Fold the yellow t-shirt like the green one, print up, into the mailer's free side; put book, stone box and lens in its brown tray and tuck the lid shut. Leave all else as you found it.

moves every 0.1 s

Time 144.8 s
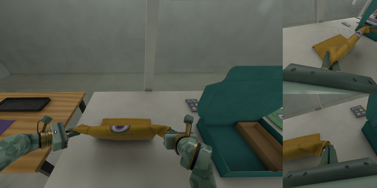C540 R536618316499569572600500501003e554623222 L434622322570543557563500422004e376589222 E500539

R501524472490500499500 L501522469498505503500
R501524472490500500500 L501523469497505503500
R501524472491500500500 L501523469497505503500
R501524471491500500500 L501522469498505503500
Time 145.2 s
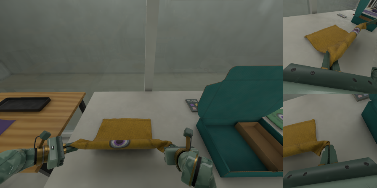C540 R536628304499578562600500502003e556622212 L434632308572548550557500418004e377588213 E500539

R501524471490500500500 L501523469498505503500
R500524472490501500500e498494476 L501523469497504503500
R500522474491501500500e497493478 L501521471497504503500
R501513483494500500500e499496487 L500513482
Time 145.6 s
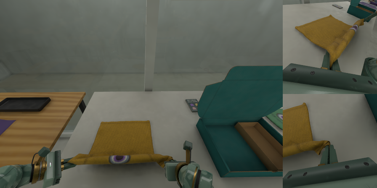C540 R536638292499586551600500501003e556619201 L434641296572553544552500415004e379588205 E500539

L500504494
R500501500
R500500501
hold
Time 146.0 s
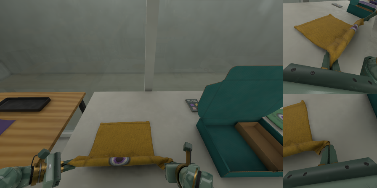C540 R536639292499587550600500501003e556619200 L434642295572553544552500415004e379588204 E500539

E500503
E500521
L500500500500501500500 E500547
E500567
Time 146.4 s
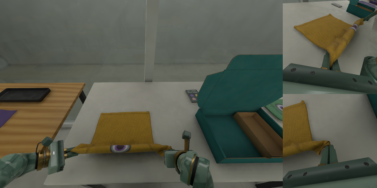C545 R536637292499587550600500501003e556617201 L434640296573553544552500414004e379586205 E500543

E500567
E500546
hold
hold
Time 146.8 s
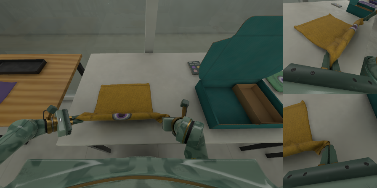C558 R536632295499587550600500501003e556612203 L435635298573553543551500414004e379581208 E500557

hold
hold
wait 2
R500501500500500500512 L500501500500500500511
R500503500500500500528 L500503500500500500526
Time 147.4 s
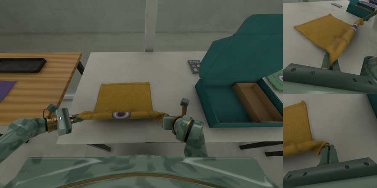C558 R536632295499587550600500501015e556612203 L435635298573553543551500414009e379581208 E500557

R500504500 L500503500
R500504499500500500515 L500503500500500500515
R500504499 L500503500
R501501501 L499501498
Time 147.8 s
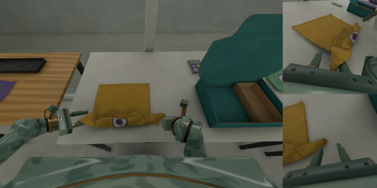C558 R536634295499587550600500501046e557612202 L435636298573553543551500414045e380582208 E500557

R507491510498500499500 L490487493
R512481520495500499500e499512541 L481472488
R513476524494500500500e503512554 L477466486
R512476523495500500500e507508555 L479467489499499500500
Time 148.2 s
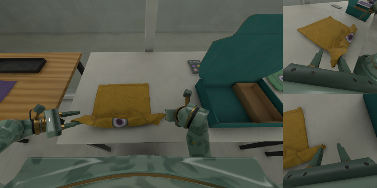C558 R540628301500589546600500501046e557615217 L429629295572553544552500414045e376573203 E500557

R503480521 L486477503497495503500
R493485518500500500500 L493489518495489506500
R489488517501500500500 L496494526493486507500
R488489517502500500500 L497494526493486507500
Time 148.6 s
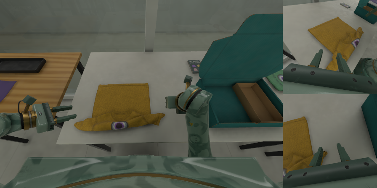C558 R539619310500590544600499501046e556616233 L422620300561562549563498423045e370563207 E500557

R488489517e493497521 L498494525494486507500
R489488516502500500500e494497522 L498494525494486507500
R489488516e493496521 L498493525493486507500
R489489517502500500500e491495519 L496494525493486507500
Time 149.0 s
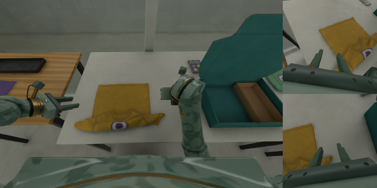C558 R534614318500589546600499501046e553615243 L421618311543573552578499438045e364552224 E500557

R488492517503500500500e491496514 L496497524494486506500e496448559
R488495515504500501497e496497511 L497501522494486503497
R488496515504500501500e497497510 L501503522494487502500
R487496516504500500497e498497511 L503504523494487502500
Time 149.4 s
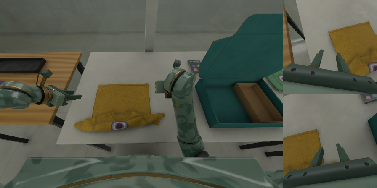C558 R529612325500587550600500501043e550613248 L420618321527581552589499455042e365532248 E500557

R485496517504500500500e497496511 L502504524494486502500
R486496517504500500500e494496509 L501503525494485502500
R486496517504500500500e495496510 L501503524494485502500e522484541
R486496517504499501500e496496510 L501503523494486503497e527480541
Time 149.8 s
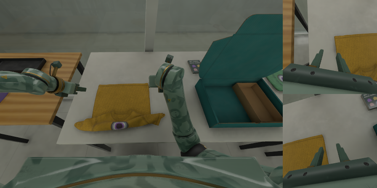C558 R523611332500584554600499501041e548611254 L420620331515586549596499473042e374526267 E500557

R491497512503499501500e497498506 L501501517496490502497e521486528
R496498504502500500500e499500502
hold
hold
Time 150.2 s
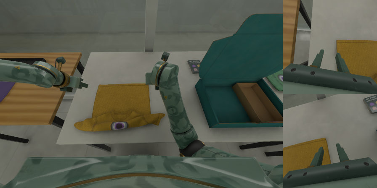C558 R519610336500582558600499501041e547610255 L420620337507588547599500484039e379522274 E500557

hold
hold
hold
hold
hold
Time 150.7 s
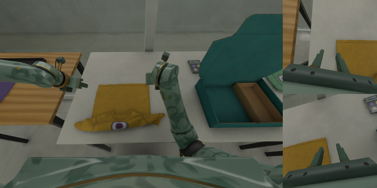C558 R520610336500582558600499501041e547610255 L420620337507588547599500484039e379522274 E500557

R501500500
hold
R502499502502500498500
R505497506504499495500
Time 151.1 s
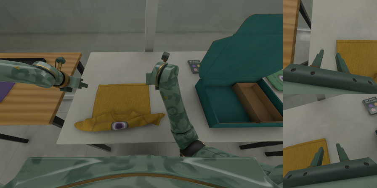C558 R520610337502581559600497501041e547610255 L420620337507588547599500484039e379522274 E500557

R508494511506499491500
R511491515508499487500
R513488518511498484500
R514483521514497481500
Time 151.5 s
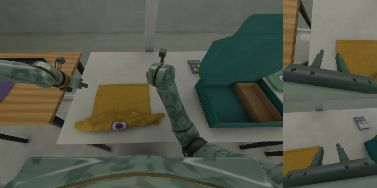C558 R525606343514572568598479502041e550610258 L420620337507588547599500484039e379522274 E500557

R514478523515496478500
R513472525517495474500
R510466525520494470500e513497509
R504460524522493467500e513496509
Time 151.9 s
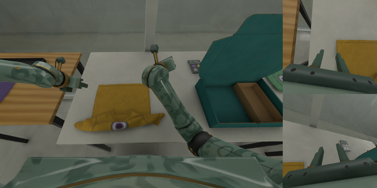C558 R530594354531543585582443499041e555609262 L420620337507588547599500484039e379522274 E500557

R497455521523492464500e516495512
R488453518524490461500e518494513
R478454514524489458500e519493513
R467458508524488455500e519492513
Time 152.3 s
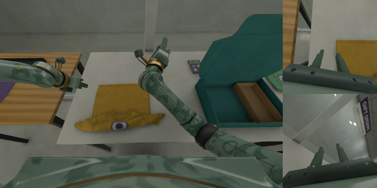C558 R525574363528491596538410480041e562606268 L420620337507588547599500484039e379522274 E500557

R457465503523487453500e518492512
R449475498521486453500e515493511
R445486494519487454500e512493510
R443497492517487454500e508493509
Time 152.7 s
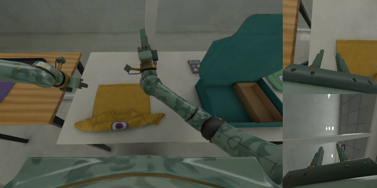C558 R504563363488454588479415452041e568603272 L420620337507588547599500484039e379522274 E500557

R443508491516487453500e507493508
R445521489516488453500e506494508
R449532488516488452500e505494508
R456541488516489452500e503494507
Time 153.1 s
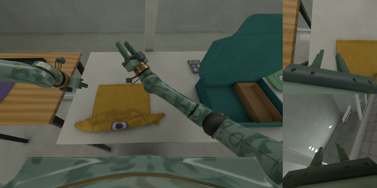C558 R477573358436464568440468426041e570600276 L420620337507588547599500484039e379522274 E500557

R464543488518490452500e501495506
R471541488520491452500e497497505
R479536490523492454500e493498503
R486532492525491456500e490499502
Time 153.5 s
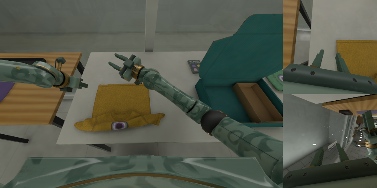C558 R466591353415499552451536420041e568599278 L420620337507588547599500484039e379522274 E500557

R492531494525490457500e488500501
R500532498524490458500e488500501
R507532500522490459500e488500500
R515532501521489460500e488500500
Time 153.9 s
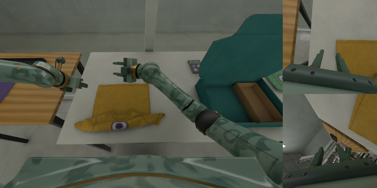C558 R466605353418536545501579439041e563599278 L420620337507588547599500484039e379522274 E500557

R520531502518488461500e489500500
R525529503515488462500e489500500
R529525504513488464500e489500500
R532522504511488465500e490499500
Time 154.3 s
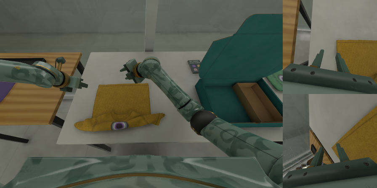C558 R478617354440567543556574463041e558599278 L420620337507588547599500484039e379522274 E500557

R534519503509488467500e490499500
R534515502506488469500e491499500
R534512501504489471500e491499500
R533508501503490474500e492499500
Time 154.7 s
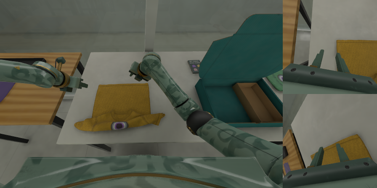C558 R493624355467584542588543483041e555599278 L420620337507588547599500484039e379522274 E500557

R531506499501490477500e492499499
R529504498500491479500e493499500
R526502499500493481500e494499500
R521501499499494484500e494499500
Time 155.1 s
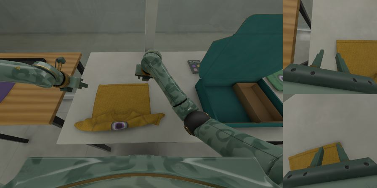C558 R505626355488591540599515496041e552599277 L420620337507588547599500484039e379523274 E500557

R518500498499495487500e495499500
R515500498499496490500e497500500
R510500498499498493500e498500500
R506499499499499496500e498500501
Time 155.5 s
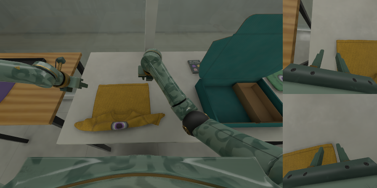C558 R511626354499593538600501501041e551599277 L420620337507588547599500484039e379522274 E500557

hold
hold
hold
hold
R501505500500500499500 L507508507498498500500
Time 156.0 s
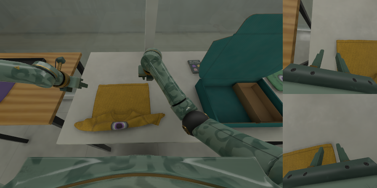C558 R511626354499593537600500501041e551599277 L421621337507588546599500485039e379522274 E500557

R501511499499500499500 L515516514496495500500
R501514500 L519519517495494501500
R500513500499500500497 L519519517495495501500
R500512499499500500500 L518518516495495500500
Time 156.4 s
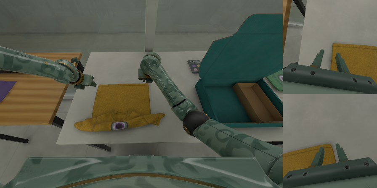C558 R511631354500593536600499501038e551599277 L427628344503591541600500492039e391525287 E500557

R500512499 L516517514496495500500e538500528
R500513499499500500500 L511510509498497500500e529497519
R501512499
R500506499 L500499499
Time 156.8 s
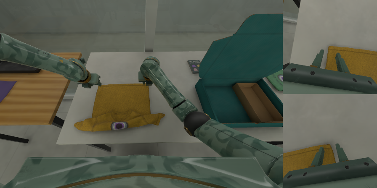C558 R511637354500594535600499501038e552599277 L432633348501593537600500497039e401525295 E500557

R499502499
hold
hold
L500499500
hold
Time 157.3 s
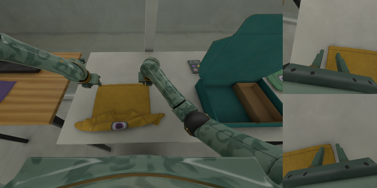C558 R511637354500594535600499501038e552599277 L432633348501593537600500497039e401525295 E500557

R500499499
R500498499
hold
hold
hold
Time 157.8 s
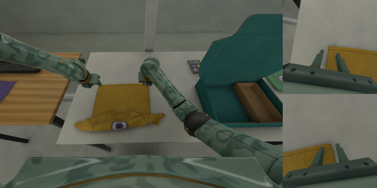C558 R511637354500594535600499501038e552599277 L432633348501593537600500497039e401525295 E500557

L500485499e493492494
L500470499e483490487
L500465499e484487484
L499469500e490483488
